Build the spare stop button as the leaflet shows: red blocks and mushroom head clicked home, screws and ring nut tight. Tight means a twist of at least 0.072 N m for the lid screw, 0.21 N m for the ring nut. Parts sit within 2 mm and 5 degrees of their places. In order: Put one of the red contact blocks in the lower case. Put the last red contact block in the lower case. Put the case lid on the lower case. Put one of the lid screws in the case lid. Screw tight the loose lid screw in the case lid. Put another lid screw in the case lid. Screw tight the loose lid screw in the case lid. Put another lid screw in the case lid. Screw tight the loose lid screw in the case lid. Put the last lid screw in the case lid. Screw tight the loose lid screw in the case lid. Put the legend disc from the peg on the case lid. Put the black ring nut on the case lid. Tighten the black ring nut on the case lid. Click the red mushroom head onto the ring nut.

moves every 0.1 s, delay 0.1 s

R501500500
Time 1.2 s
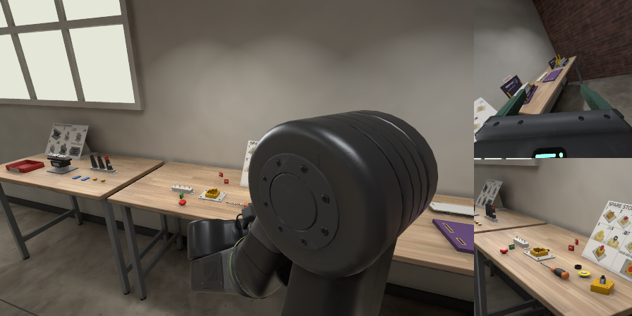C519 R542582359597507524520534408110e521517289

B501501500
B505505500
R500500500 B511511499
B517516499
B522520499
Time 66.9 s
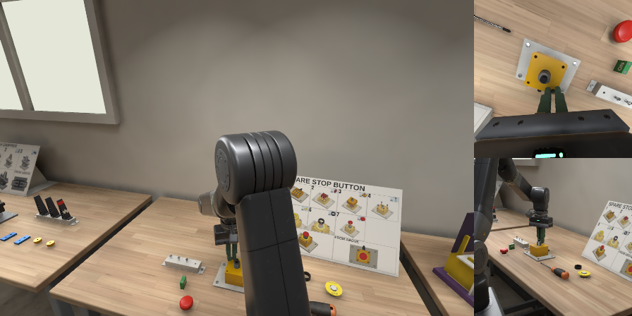C519 R496645400500600500401500488008e508529328

R501500499501553500500
R501500499501554500500
R501500499500554501500
R501500499500553501500
R501499499500553500500
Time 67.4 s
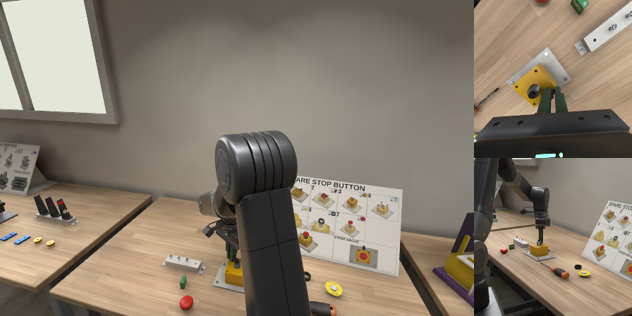C519 R496645400500600500438500579008e508529327

R501500499500554500500
R501500499500554500500
R501500499500553500500
R501499499500553500500
R500499499500554500500
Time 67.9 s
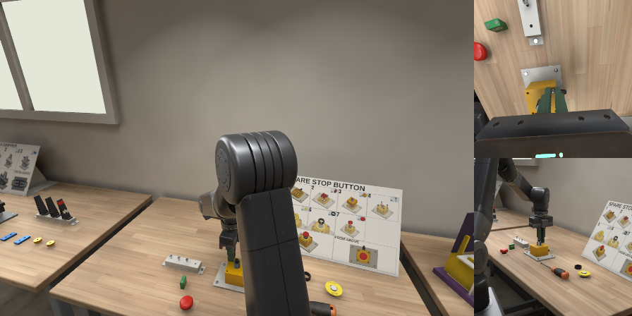C519 R496645400500600500536500593008e508529328

R500499499500550500510
R500499499500531500506
hold
hold
R501500499500500500500
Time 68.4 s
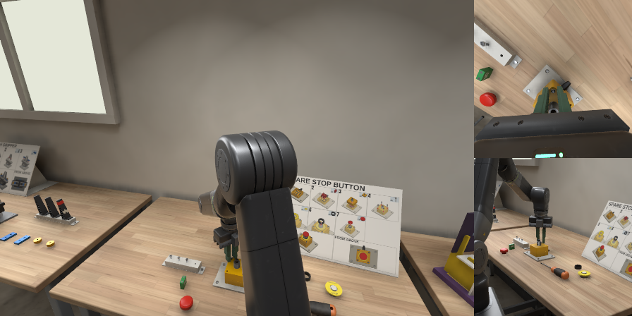C519 R496645400500600500581500558014e508529328

hold
R501499499
hold
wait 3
R500489499501499500500
R499479499501495500500
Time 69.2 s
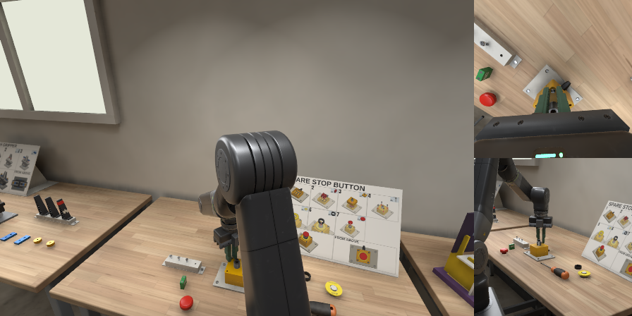C519 R496643399500600500581500559014e509529326

R492478500500480500500
R484484500500464500500
R480493501500455500500
R480500501500452500500
R480503501500451500500
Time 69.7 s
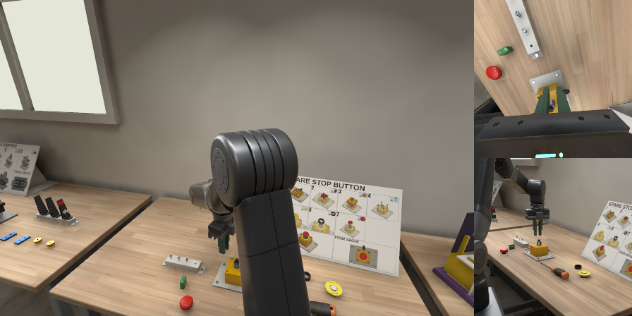C519 R488637400500600500536500593014e508528324

R479503501500451500503
R480503500500451500500
R480502500500451500500
R480502501500451500500
R479503501500451501504
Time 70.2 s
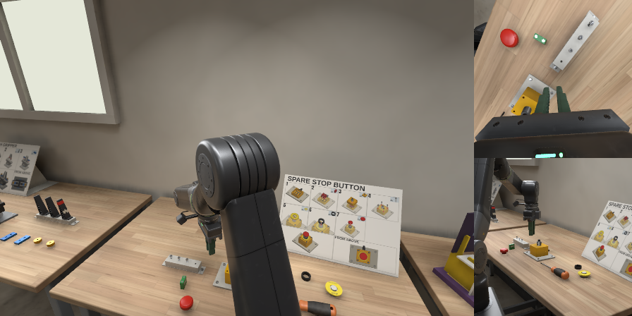C519 R477639401500600500445500584017e502530326

R479503501500451501500
R479503501500451500500
R480503501500451500500
R480503501500451500500
R479503501500451500500
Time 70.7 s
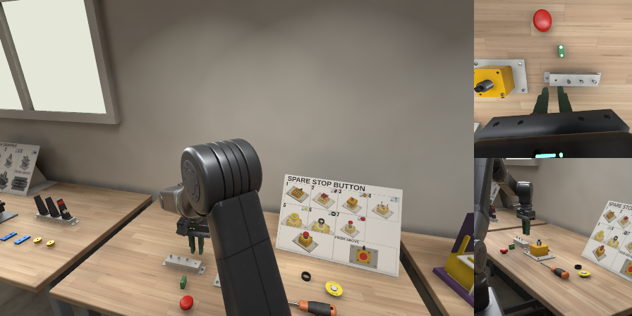C519 R464641402500600500400500495018e495534329

R480503501500453500500
R485509500500463500500
R491514500500476501500
R496509500500488501500
R499502499
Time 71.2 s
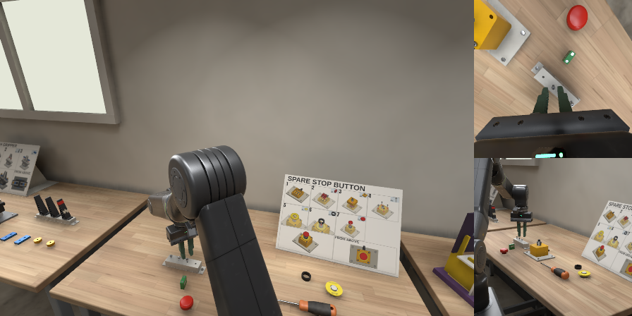C519 R457646402500600499420500440018e490537331

hold
hold
R501504500
R501508500
R501509499
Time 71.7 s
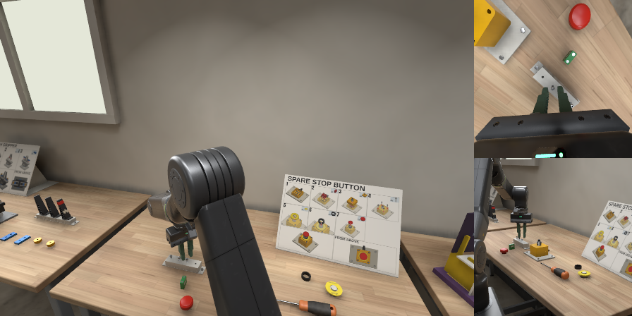C519 R456647402500600500420500439018e490538332

R501508499
hold
hold
R500499499500500500482
hold
hold
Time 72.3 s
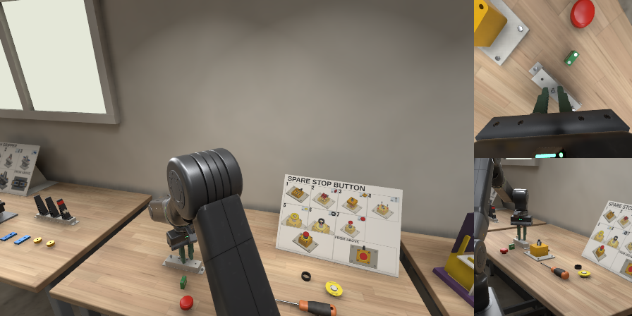C519 R456650402500600500420500439018e489539333

hold
hold
hold
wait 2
R501490499
R501479499501499500500
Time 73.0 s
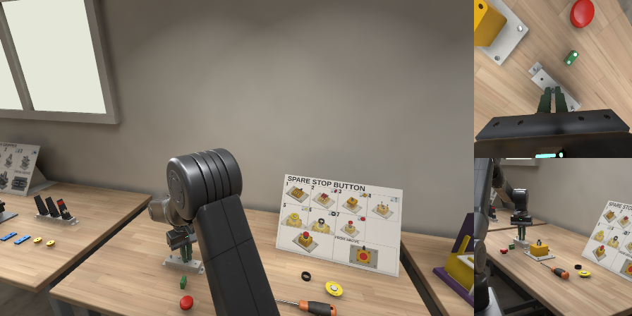C519 R456650402500600499420500439008e489539333

R503471499501496500500
R507469496500490500500
R518476492499474500500
R529486488500458500500
R534493487500450500500
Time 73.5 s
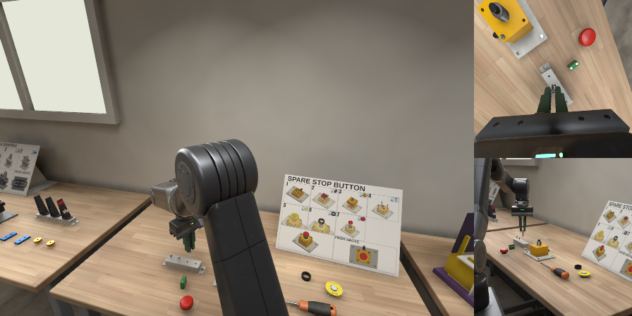C519 R462636400500600500442500419008e494533327

R534496486500448499500
R534498486500448499500
R534498486500448500500
R534497486500449500500
R534497486501449500500
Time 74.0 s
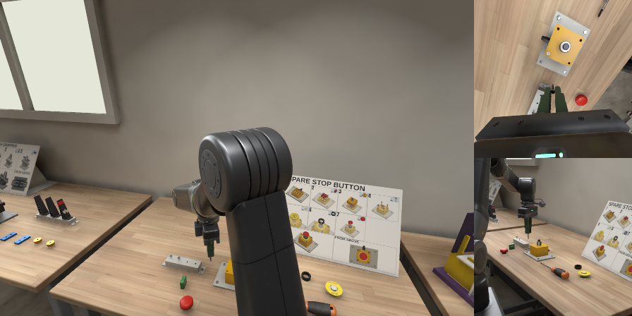C519 R481635393500600500537500407008e505527320

R534497486500448500500
R534497486500448499500
R533498486500448499500
R532499487500450500500
R526504489500461500500
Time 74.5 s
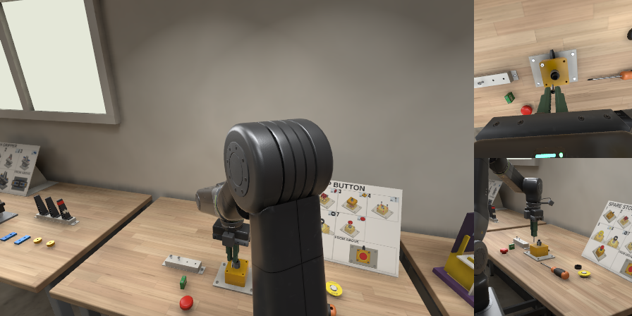C519 R499634386500600500598500480008e513522312

R518508492500473500500
R509506496500486500500
R503502499500496500500
hold
hold
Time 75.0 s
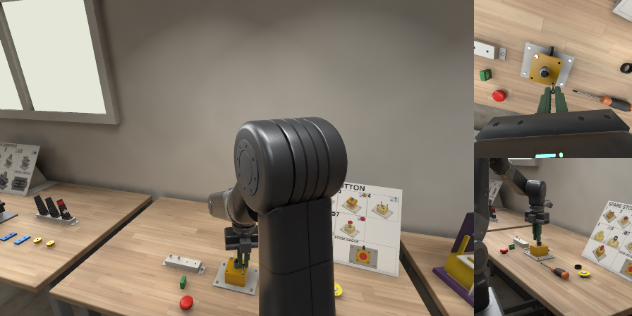C519 R506636384500600500599500514008e516522311

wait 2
R501502499
R501506499
R501509499
R500510499
R500513500
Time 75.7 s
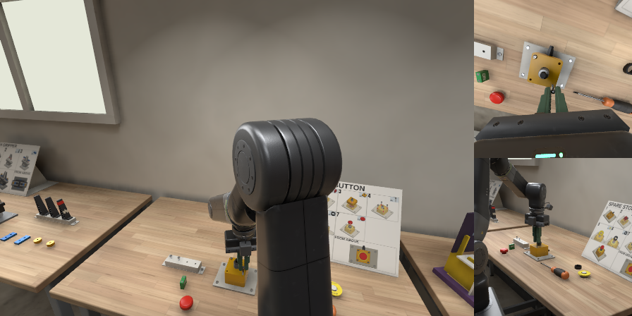C519 R506639384500600500599500514008e516522312

R500514500
R500511499
R500507499
R501503499
hold
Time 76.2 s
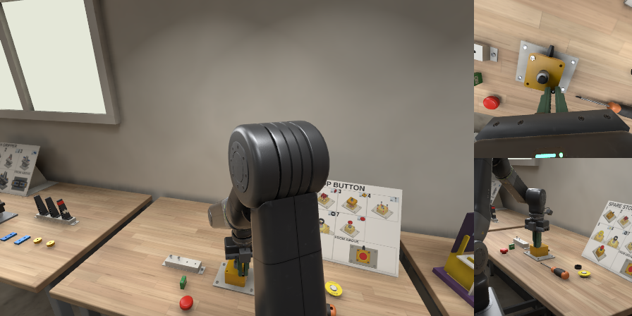C519 R506645384500600500599500514008e514524316

hold
R501501499500525500500
R501501499500550500500
R501501499500557500500
R501501499500558500500
R501501499500559500500
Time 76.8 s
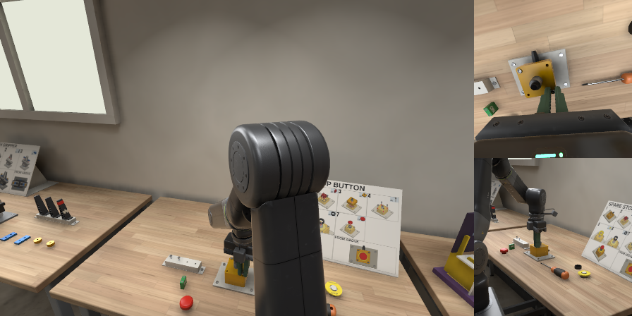C519 R506645384500600500590500457008e514524316

R501501499500559500500
R501501499500559500500
R501501499500559500500
R501501499500559500500
R501501499500559500500
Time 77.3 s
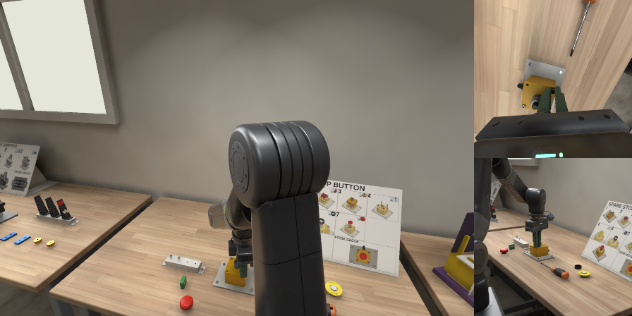C519 R506645384500600500489500401008e514524316

R501501499500559500500
R501501499500559500500
R501501499500559500500
R501501499500559500500
R501501499500559501500
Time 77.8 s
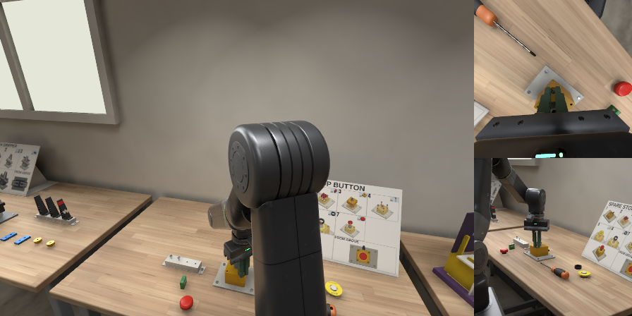C519 R506645384500600500406500467008e514524316

R500501499500559501500
R500500499500559500500
R500500499500559500500
R501500499500559500500
R501500499500558501500
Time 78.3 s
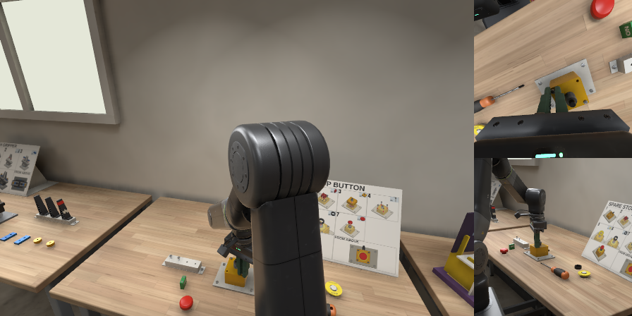C519 R506645384500600500422500563008e514524316

R501500499500558501500
R501500499500558500500
R501500499500558500500
R501500499500558500500
R501500499500558500500
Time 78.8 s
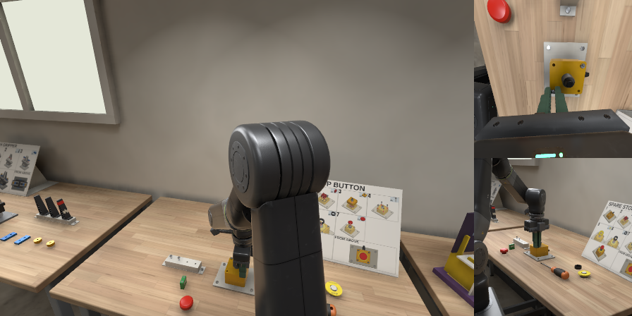C519 R506645384500600500523500597008e514523316

R501500499500554500510
R500500499500534500506
hold
hold
R501500500500500500500
